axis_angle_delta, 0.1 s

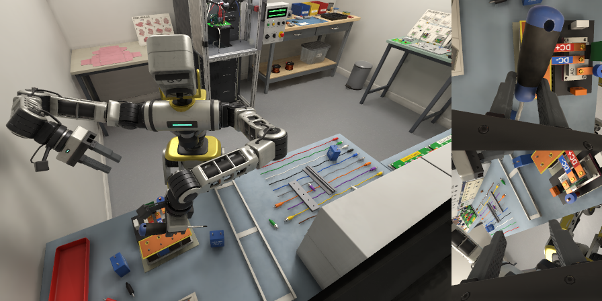R 359 -171 341, 0 71 -71, 0 -71 -71, 55. L 490 -5 203, 0 -34 -94, -97 -21 7, 27. Base. Camera 797 152 807, -72 2 -69, 2 100 0

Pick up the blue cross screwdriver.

right position: 0.0 0.0 0.1
left position: -2.5 -1.7 3.8; rotation: -0.85 -0.16 -0.51 6.9; gripper: 1.7
base: 0.0 0.0 0.0
